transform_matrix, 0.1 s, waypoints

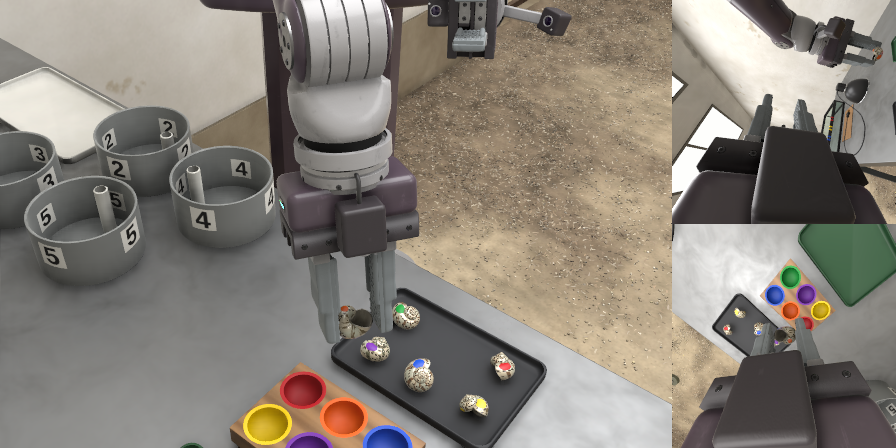R 679 -103 140, 24 4 -97, 12 -99 -1, 32. L 462 40 285, 89 -34 29, 30 -3 -95, 33. Camera 1082 -180 571, -76 12 -63, 15 99 0
right matrix: 0.964 0.117 0.240 0.679 0.111 -0.993 0.035 -0.103 0.242 -0.008 -0.970 0.140; gripper: 0.032
left matrix: -0.334 0.304 0.892 0.462 -0.939 -0.028 -0.342 0.040 -0.079 -0.952 0.295 0.285; gripper: 0.033

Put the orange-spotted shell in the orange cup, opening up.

right matrix: 0.961 0.125 0.246 0.695 0.119 -0.992 0.037 -0.105 0.249 -0.006 -0.969 0.087; gripper: 0.027
left matrix: -0.338 0.312 0.888 0.462 -0.938 -0.034 -0.345 0.040 -0.077 -0.950 0.304 0.286
